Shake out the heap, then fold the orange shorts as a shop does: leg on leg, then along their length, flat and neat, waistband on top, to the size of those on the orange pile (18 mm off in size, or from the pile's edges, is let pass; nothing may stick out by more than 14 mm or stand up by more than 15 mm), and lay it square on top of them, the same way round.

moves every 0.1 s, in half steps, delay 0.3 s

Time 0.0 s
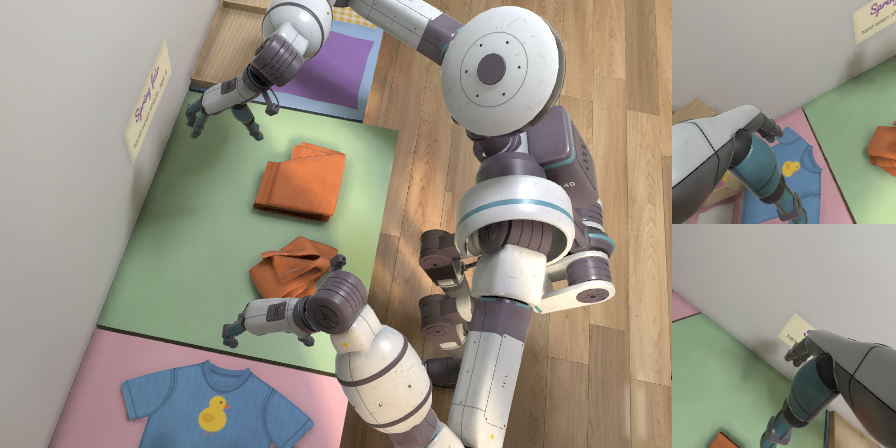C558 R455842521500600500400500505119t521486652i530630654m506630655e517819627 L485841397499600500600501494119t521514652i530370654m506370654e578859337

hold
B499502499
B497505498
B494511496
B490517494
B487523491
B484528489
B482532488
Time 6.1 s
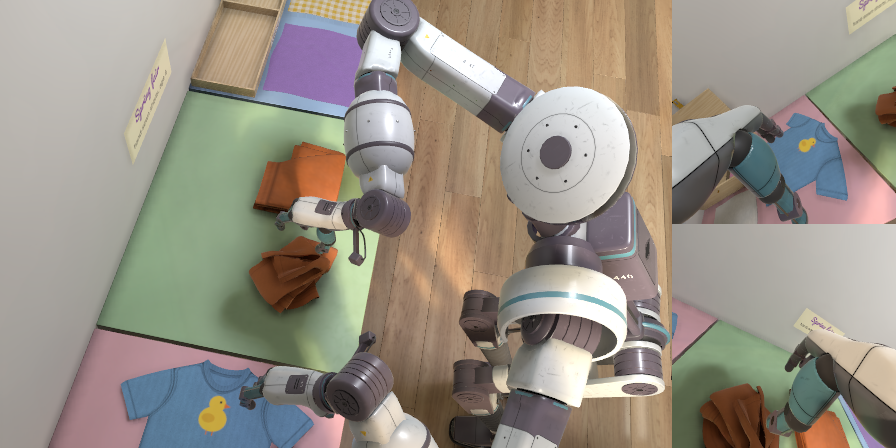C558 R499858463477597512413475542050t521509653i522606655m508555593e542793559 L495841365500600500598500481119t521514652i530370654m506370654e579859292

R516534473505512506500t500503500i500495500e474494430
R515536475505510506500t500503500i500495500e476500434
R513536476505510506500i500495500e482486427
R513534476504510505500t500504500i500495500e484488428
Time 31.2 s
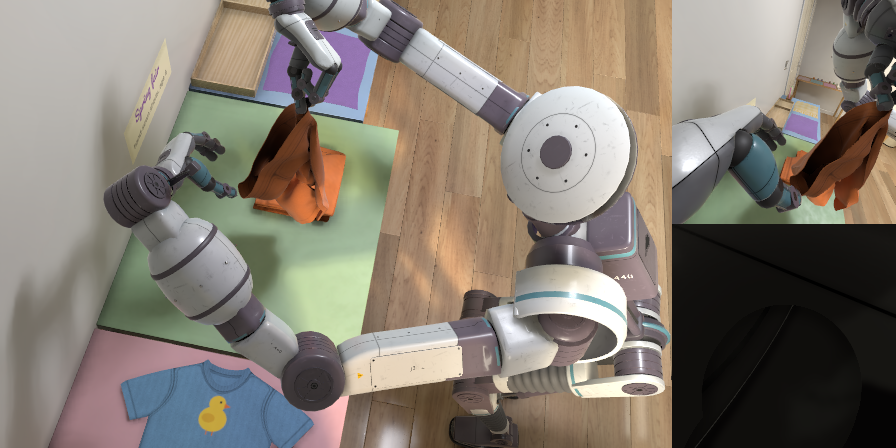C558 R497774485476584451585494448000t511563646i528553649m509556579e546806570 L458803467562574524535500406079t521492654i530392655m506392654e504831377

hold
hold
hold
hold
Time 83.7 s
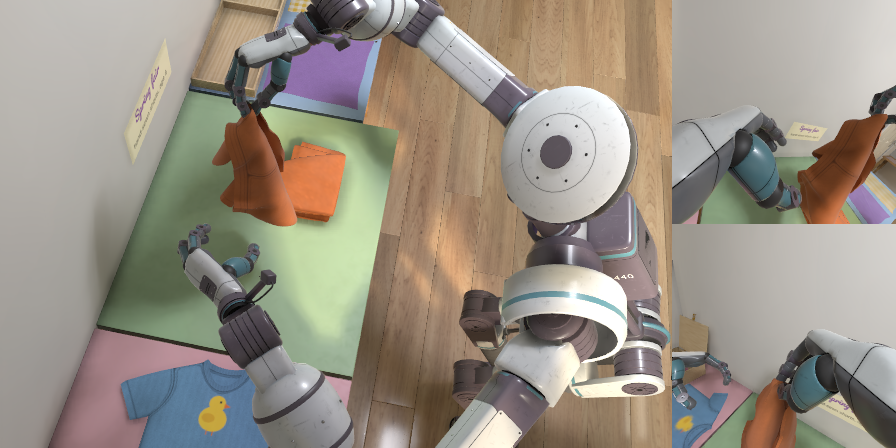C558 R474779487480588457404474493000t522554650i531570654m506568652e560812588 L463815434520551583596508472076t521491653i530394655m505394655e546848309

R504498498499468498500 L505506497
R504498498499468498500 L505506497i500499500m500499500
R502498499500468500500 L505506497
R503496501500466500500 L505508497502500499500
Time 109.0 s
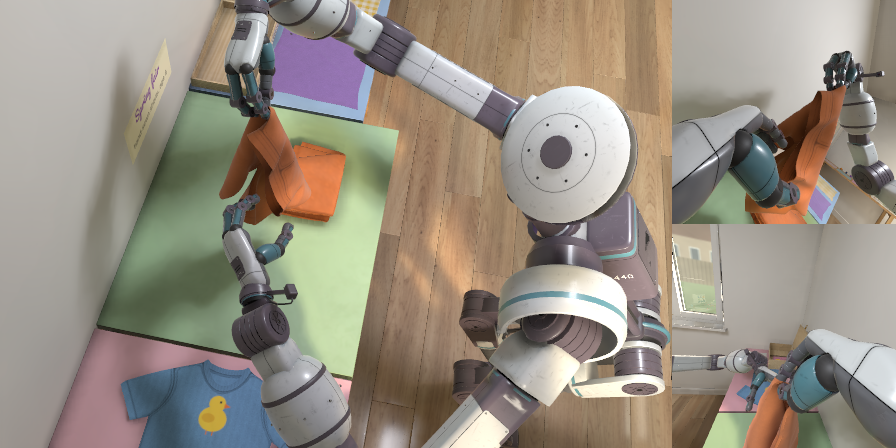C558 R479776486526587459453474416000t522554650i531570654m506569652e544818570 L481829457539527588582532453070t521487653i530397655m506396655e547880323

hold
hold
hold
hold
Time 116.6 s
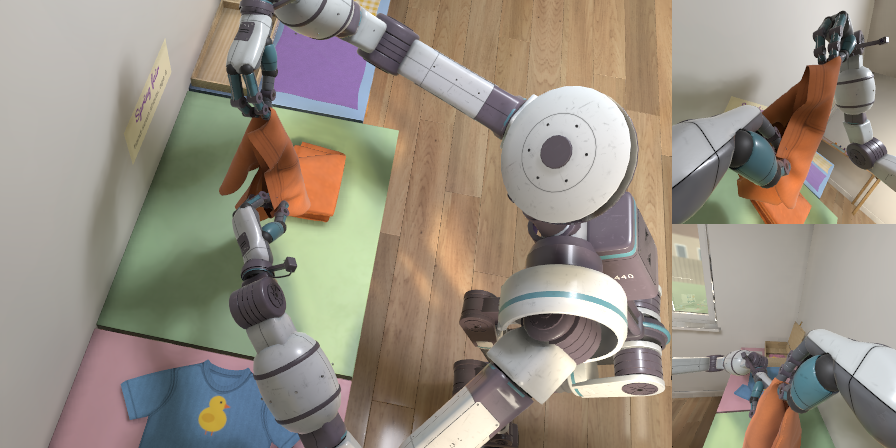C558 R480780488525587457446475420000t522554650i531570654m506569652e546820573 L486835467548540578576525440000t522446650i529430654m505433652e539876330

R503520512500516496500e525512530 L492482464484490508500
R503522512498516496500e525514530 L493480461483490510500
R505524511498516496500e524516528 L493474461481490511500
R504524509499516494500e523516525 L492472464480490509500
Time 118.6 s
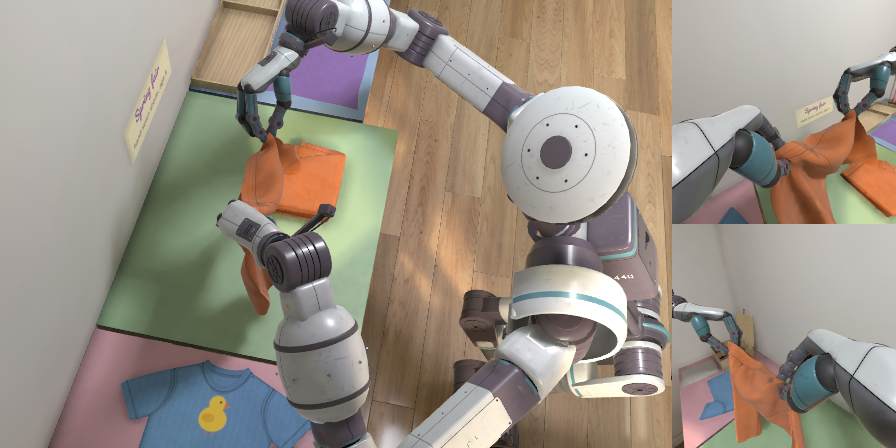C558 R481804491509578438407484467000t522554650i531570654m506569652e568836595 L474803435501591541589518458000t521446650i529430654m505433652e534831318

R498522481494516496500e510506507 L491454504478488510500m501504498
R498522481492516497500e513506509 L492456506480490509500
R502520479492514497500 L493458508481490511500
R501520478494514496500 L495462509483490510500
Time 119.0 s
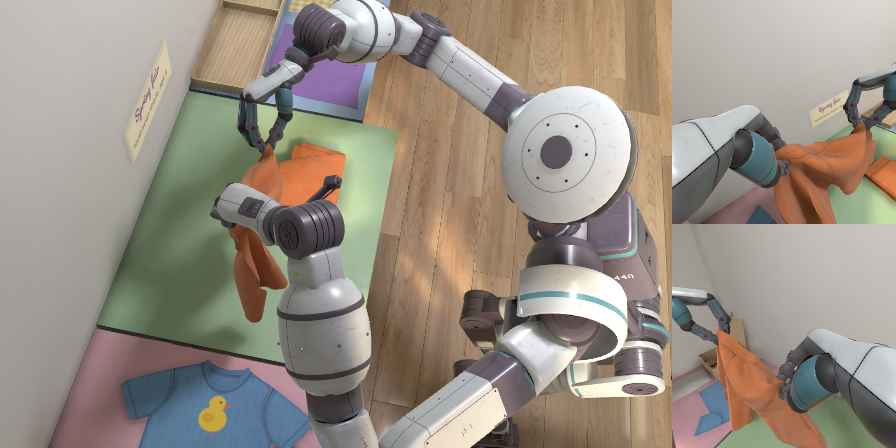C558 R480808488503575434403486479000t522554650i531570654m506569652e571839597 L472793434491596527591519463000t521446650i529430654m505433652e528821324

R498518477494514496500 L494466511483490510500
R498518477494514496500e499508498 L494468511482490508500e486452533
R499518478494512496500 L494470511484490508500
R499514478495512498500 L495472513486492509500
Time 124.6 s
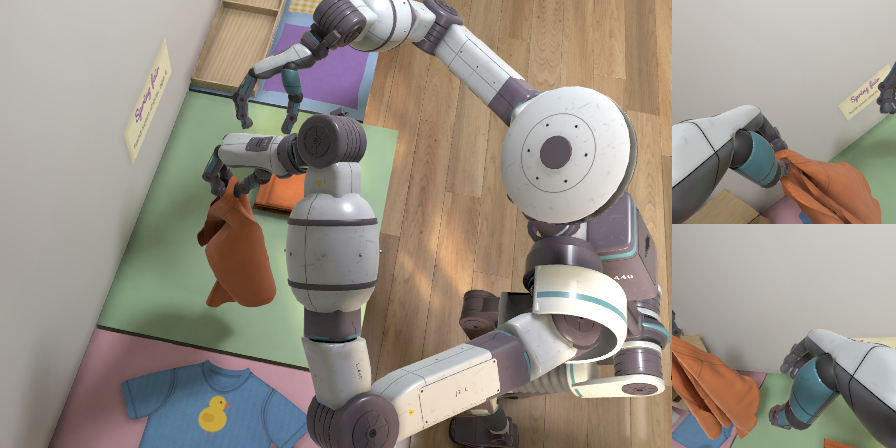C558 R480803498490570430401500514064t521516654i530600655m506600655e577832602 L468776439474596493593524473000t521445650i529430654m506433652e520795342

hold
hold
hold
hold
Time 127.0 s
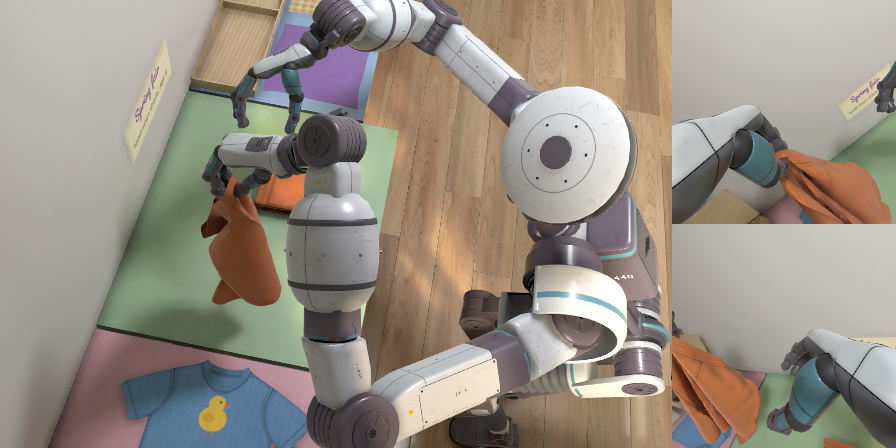C558 R480803498490571430401501514075t521510654i530606655m506606655e577832602 L468776439474596493593524473000t521445650i529430654m506433652e520795342

hold
hold
hold
hold
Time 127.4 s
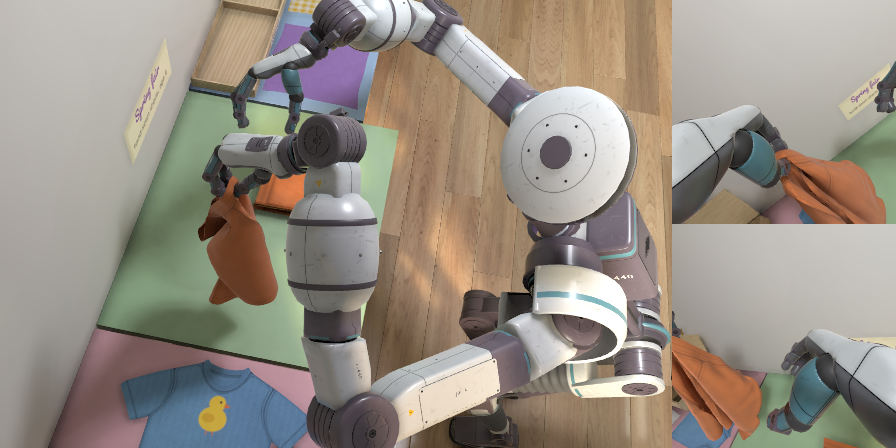C558 R480803498490571430401501514075t521510654i530606655m506606655e577832602 L468776439474596493593524473000t521445650i529430654m506433652e520795342

hold
hold
hold
hold
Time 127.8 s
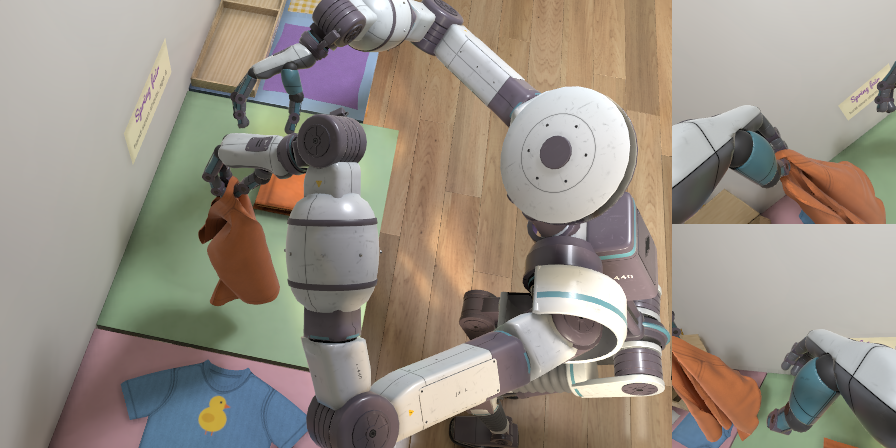C558 R480803498490571430401501514075t521510654i530606655m506606655e577832602 L468776439474596493593524473000t521445650i529430654m506433652e520795342

hold
hold
hold
hold
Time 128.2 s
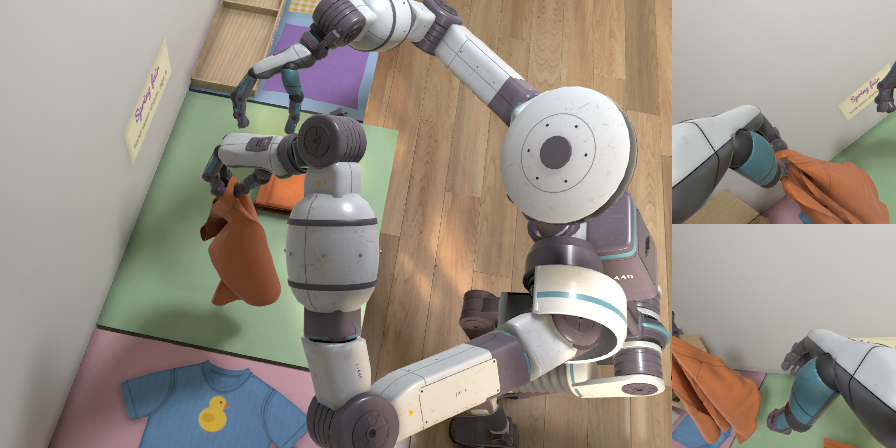C558 R480803498490571430401501514075t521510654i530606655m506606655e577832602 L468776439474596493593524473000t521445650i529430654m506433652e520795342

hold
hold
hold
hold
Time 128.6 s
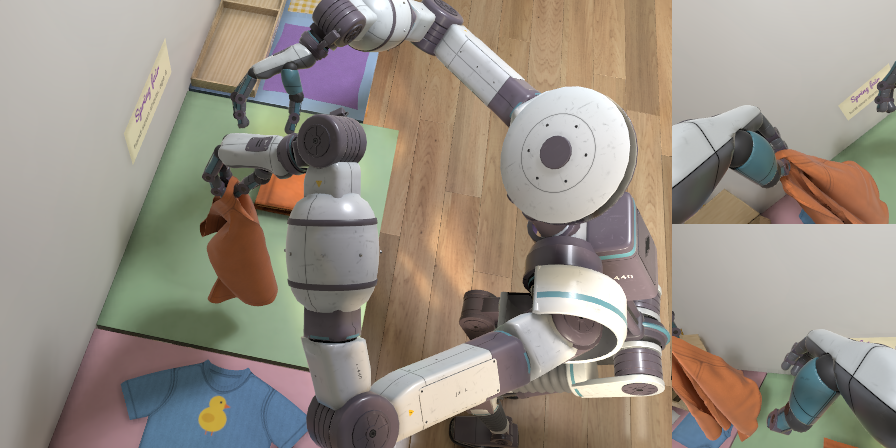C558 R480803498490571430401501514075t521510654i530606655m506606655e577832602 L468776439474596493593524473000t521445650i529430654m506433652e520795342

hold
hold
hold
hold
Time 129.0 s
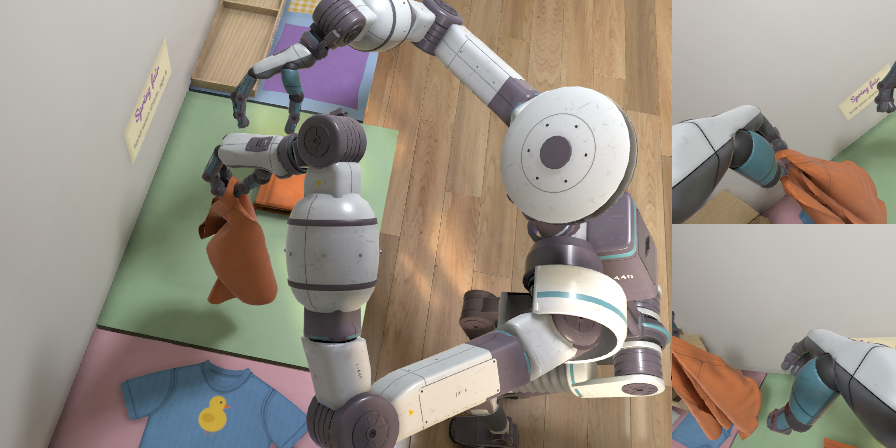C558 R480803498490571430401501514075t521510654i530606655m506606655e577832602 L468776439474596493593524473000t521445650i529430654m506433652e520795342

hold
hold
hold
R500502500 L500500500500504500500
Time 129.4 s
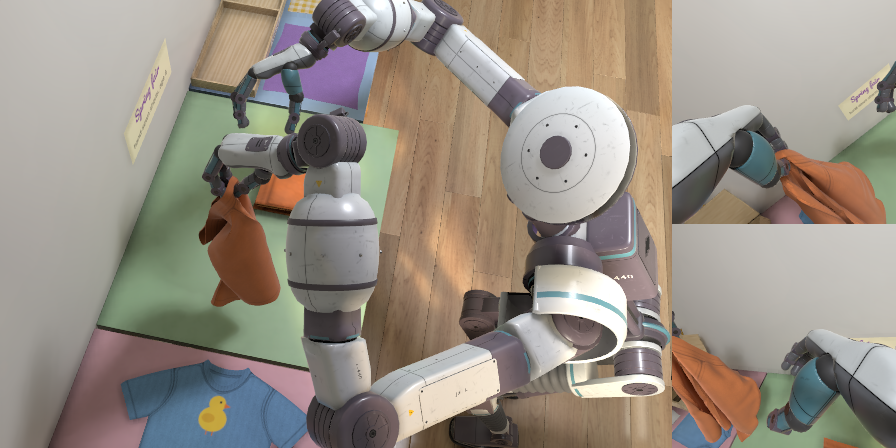C558 R480803498490571430401501514075t521510654i530606655m506606655e577832602 L468776439474596493593524473000t521445650i529430654m506433652e520795342

R502504499 L500500500500508500500
R502504499498500501500 L500500500502512499500
R502504499 L500500500502514499500
R502504499498500501500 L498500501502516499500
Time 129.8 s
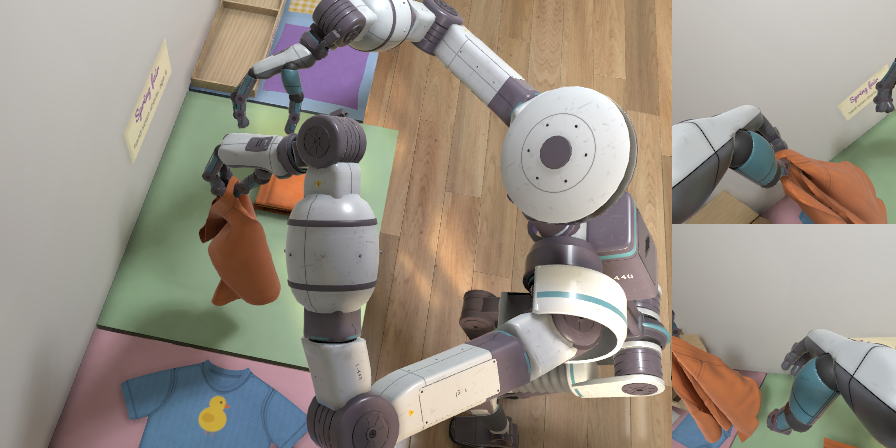C558 R480803498490571430401501514075t521510654i530606655m506606655e577832602 L468776439474596494593524472000t521445650i529430654m506433652e520796342

R504504498498502501500 L499500503502518499500
R504504498 L499500503502520499500
R504504500496500502500 L501502502504522498500
R503504501 L500502500504524498500
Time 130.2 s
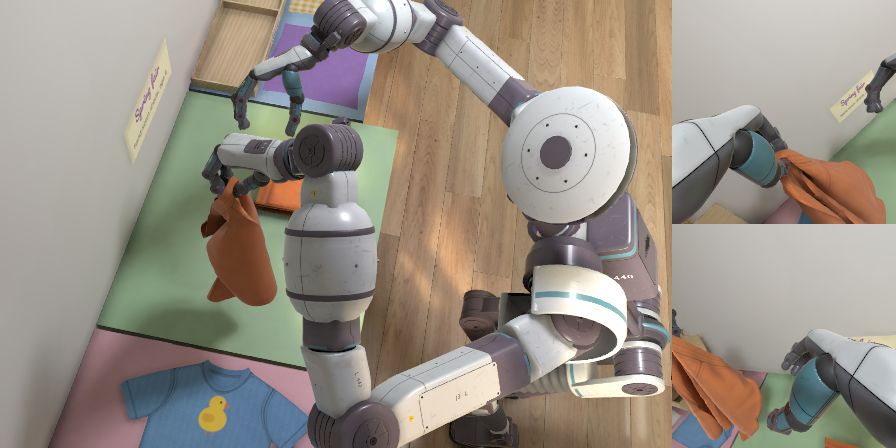C558 R480804497490570429401500514075t521510654i530606655m506606655e577833602 L468777439474596497590523464000t521445650i529430654m506433652e521798341

R503506501497500499500 L498500501504526498500
R504506498497502499500 L498500501504528498500
R504508498496502500500 L498500501504528498500e505516487
R504508498 L498500501504530498500
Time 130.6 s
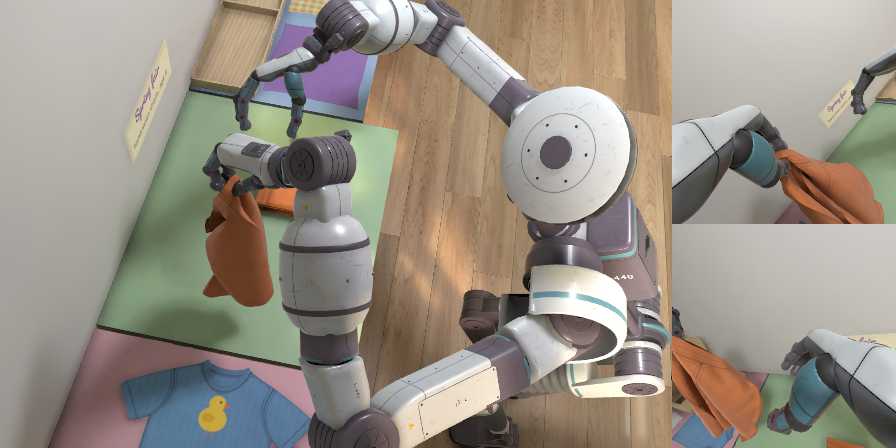C558 R481805497489568428401500515075t521510654i530606655m506606655e579834603 L468777440474597503583524449000t521445650i529430654m506433652e521802338

R504506500496500502500 L499500503504530498500
R504508500 L499502503505532497500
R504508498496500500500 L499502503505532497500
R504506498 L496500502505534497500
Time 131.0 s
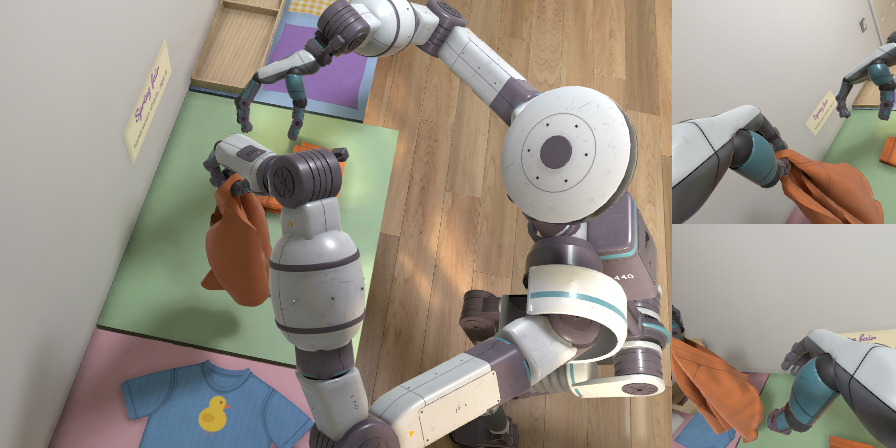C558 R481806497488567426401500516075t521510654i530606655m506606655e580836604 L468777441476597510571524434000t521445650i529430654m506433652e522805336

R504506498496502502500 L498500501504534498500
R504506500496502502500 L497500503503534497500
R504508500 L499502503503534497500
R504508500496500500500 L497502503505536496500
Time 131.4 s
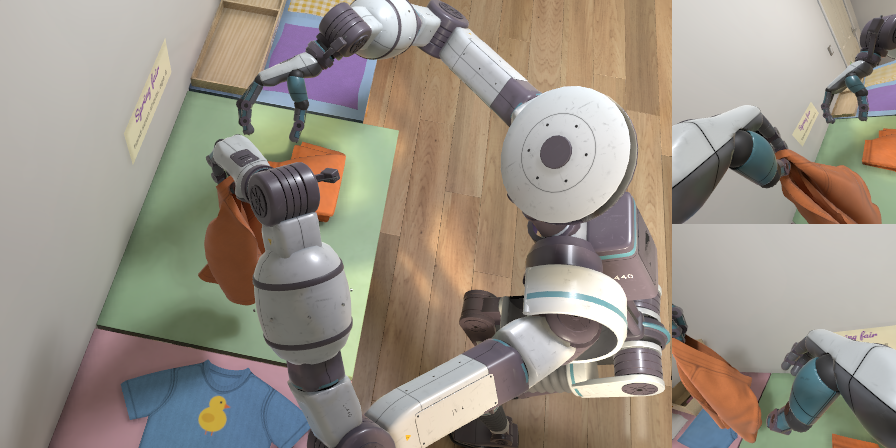C558 R482807497488565425401500516075t521510654i530606655m506606655e581837604 L467777442481596518554526420000t521445650i529430654m506433652e521810336

R504508498 L496502502505536497500e487514519
R504508498496500500500e512502508 L497500503505536497500
R504506498e509502505 L497500503504534498500
R506506499496502502500e511504504 L498500505503534497500
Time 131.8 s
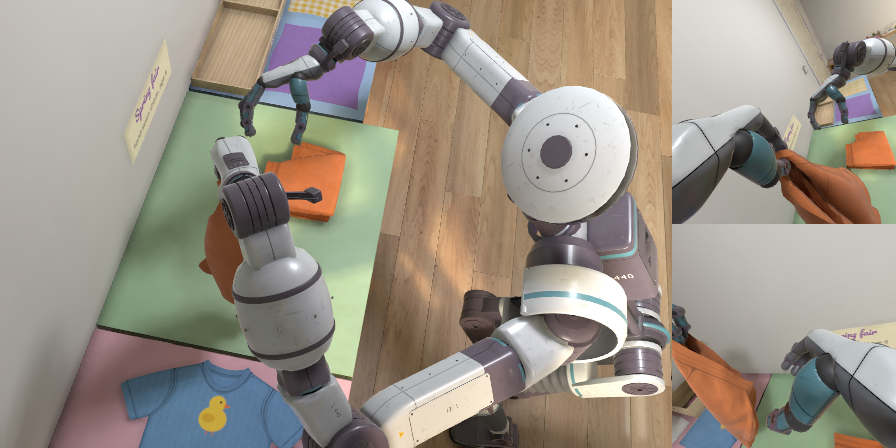C558 R483809496487563423401500517075t521510654i530606655m506606655e583839605 L467777442487596524533527410000t522445650i529430654m506433652e519814339

R505508497 L498502505503534497500
R504508498496500500500 L496502506503536497500
R503508501496500500500 L496502502504534498500
R504508500 L497502503504534498500
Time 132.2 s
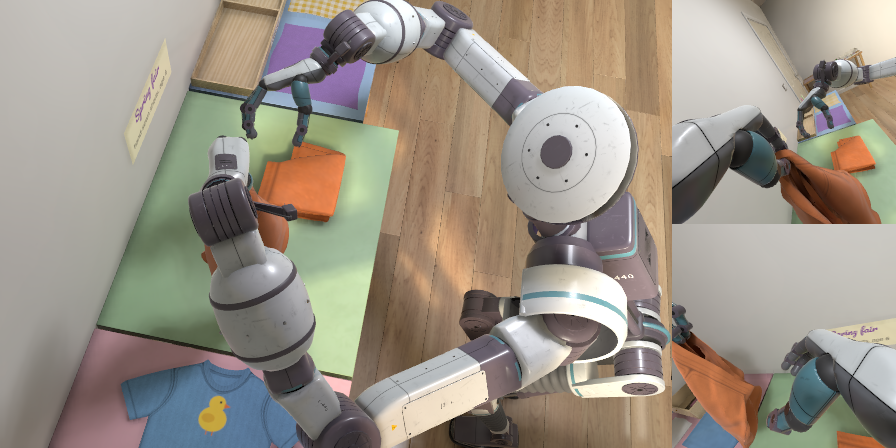C558 R484810496486561422402500518075t521510654i530606655m506606655e585840606 L467778443495596529511529405000t522445650i529430654m506433652e516816344

R504506500496502502500 L497502503501532497500
R505506497 L498498505501532497500i500520492
R504508500496500500500 L498498505502532499500
R504506498496500500500 L498500505504530498500
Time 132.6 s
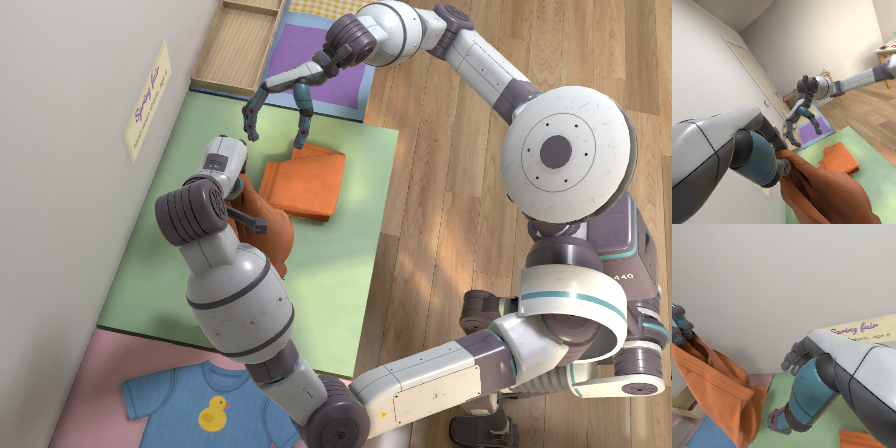C558 R484812496486559421402500518075t521510654i530606655m506606655e587841607 L467778444503595532488532406000t522445650i529430654m506433652e512818351

R504506498 L497502503501528497500
R504506498498500501500 L497502503501528497500e489488538
R504506498498500501500 L497500503502526499500
R504506500496502502500 L498500505502524499500
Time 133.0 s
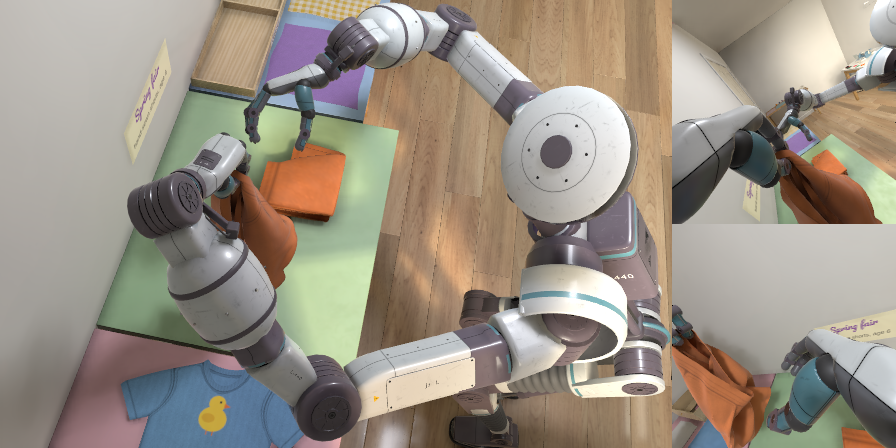C558 R485813496485557419402500519075t521510654i530606655m506606655e588843607 L467778445511594533469534411000t522445650i531430654m506433652e509817360

R504506498 L498500505501524497500e495476527
R502506499497500499500 L498500505501522497500t502479491
R504504498497500499500 L499498503502520499500e499476516
R504504498 L498502501500518500500
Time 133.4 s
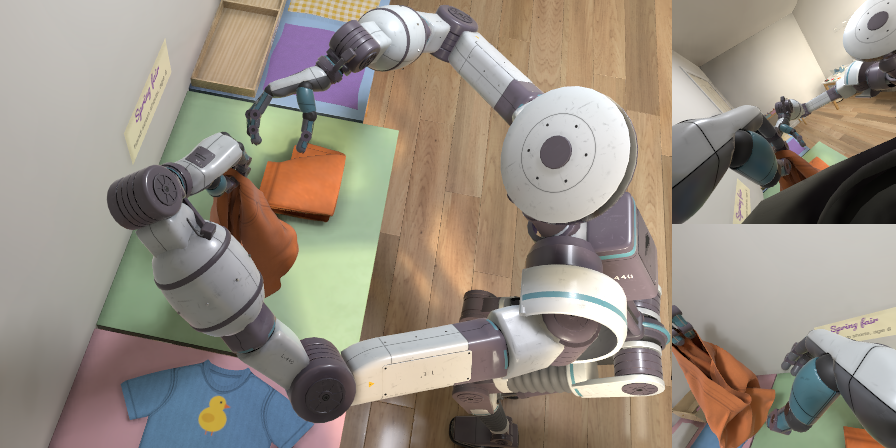C558 R486814495484555418402500519075t521510654i530606655m506606655e589844608 L467779446518593531454536419000t523445650i531430654m506433652e507816367

R502504499498500501500 L498500501500514500500m500505498
R502502499498500501500 L499498503500512500500
R503504501 L499500503500510500500i498520492e499486512
R503502501498500501500
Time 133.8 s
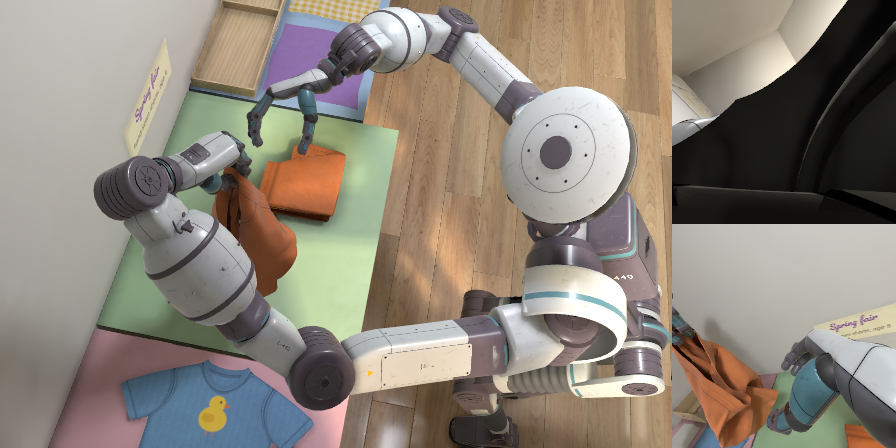C558 R486815495484554417402501519075t521510654i530606655m506606655e590845608 L466779446523593529443537426000t523445650i531430654m506433652e506811371

L500498500500504500500t503479490
Lt503478490i500521491
hold
L500500500
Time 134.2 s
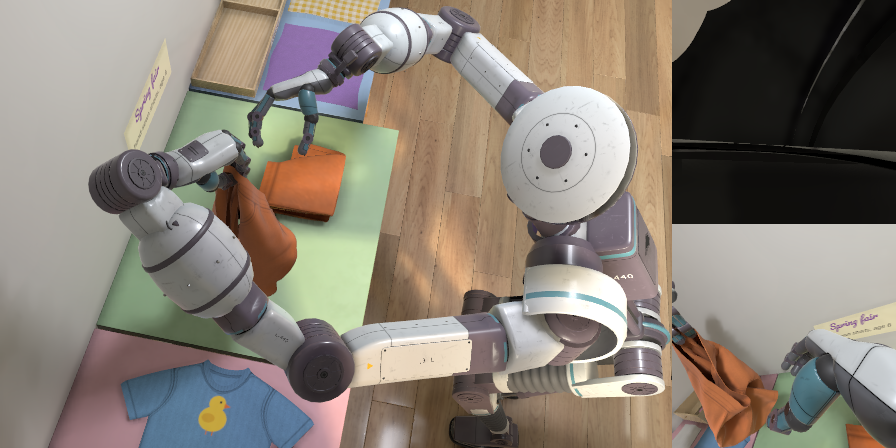C558 R487815495484553417402500519075t521510654i530606655m506606655e591846608 L466779447524593528439537430000t521445651i529430655m506434652e506809374

hold
hold
hold
hold
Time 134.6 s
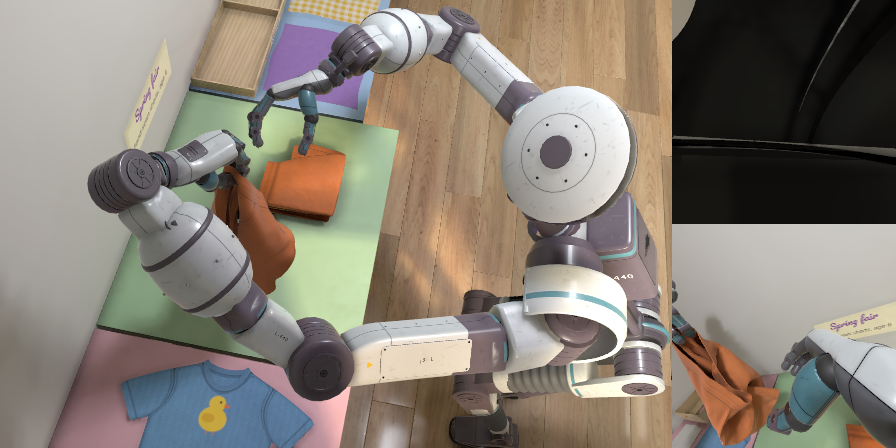C558 R487815495484553417402500519075t521510654i530606655m506606655e591846609 L466779447525593528439537430000t521445651i528430655m506434652e506809375

hold
hold
hold
hold
hold
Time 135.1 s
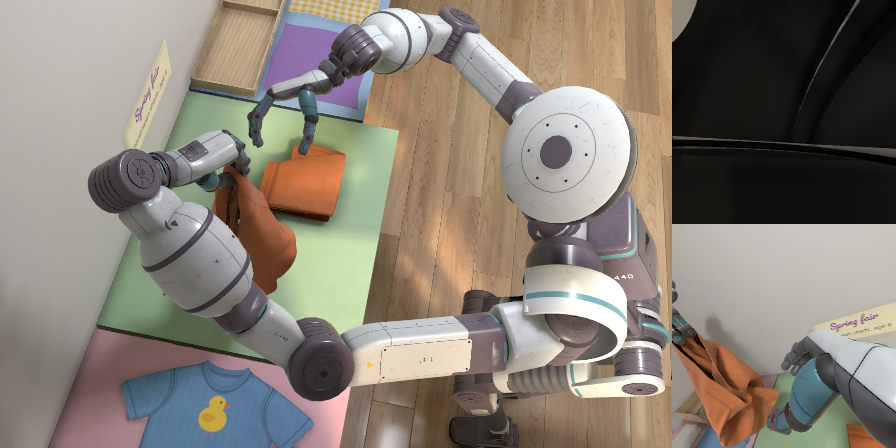C558 R487815495484553417402500519075t521510654i530606655m506606655e591846609 L466779447525593528439537430000t521445651i528430655m506434652e506809375

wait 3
R499500498t500501500i500501500m500499500
R499502494498496501500t500502500
R498504490496492502500t500506500i500497500m500498500
R496504486496490500500t500501500i500499500
R496504482494488501500t500503500i500497500m500496500
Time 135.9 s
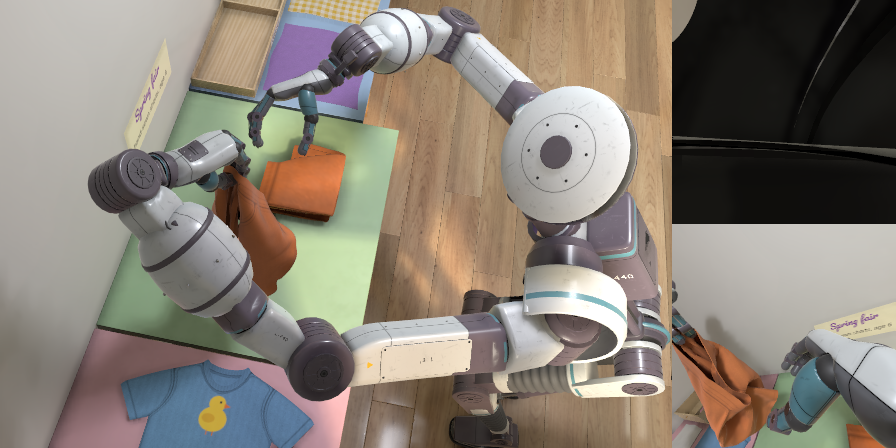C558 R487815495484553417402500519075t521511654i530606655m506605655e591846608 L466779447525593528439537430000t521445651i528430655m506434652e506809375

R497504479492486502500t500501500i500499500m500499500
R494506478492484502500t500509499i500495499m500497499
R494506478492482502500t500501500i500498500m500497500
R494506477492482502500t500503500i500496500m500495500
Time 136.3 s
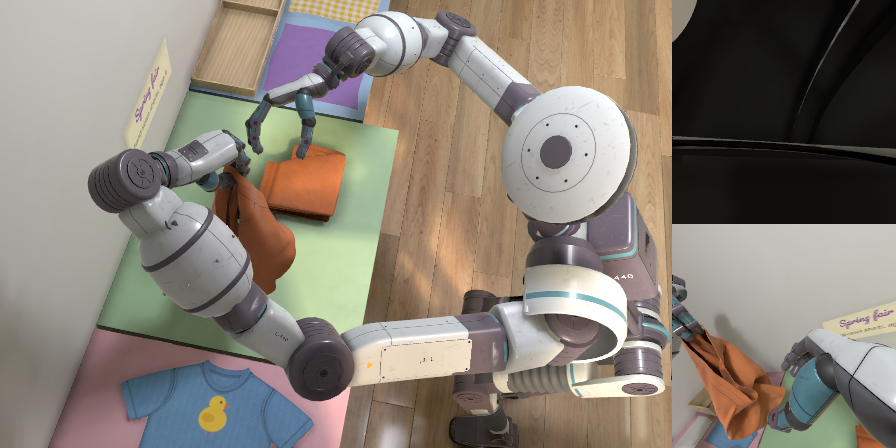C558 R486816491490550414401500511069t521514654i530604655m506602655e590848607 L466779447525593528439537430000t521445651i528430655m506434652e506809375

R495506476490482502500t500499500i500499500m500499500e482520484
R495508474490482502500t500507499i500495499m500499499
R495508474490482502500t500500499i500499500m500498500
R495506476492482502500t500502500i500496500m500495500
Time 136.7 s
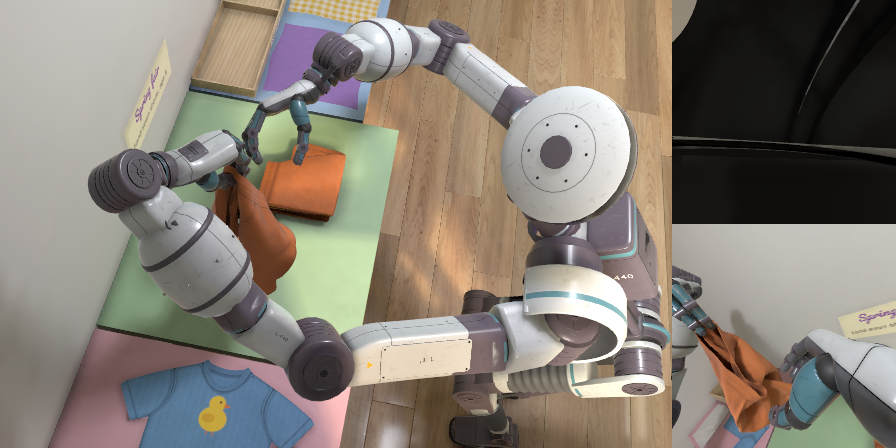C558 R486817487500545411400499499061t521518653i530600655m506598655e586852604 L466779447525593528439537430000t521445651i528430655m506434652e506809375

R494506477491482500500t500503501i500496501
R494506477491482500500t500504501i500495500m500495500
R494506478492484502500t500504500i500495500m500495500
R496504482493486503500t500504500i500494500m500495500
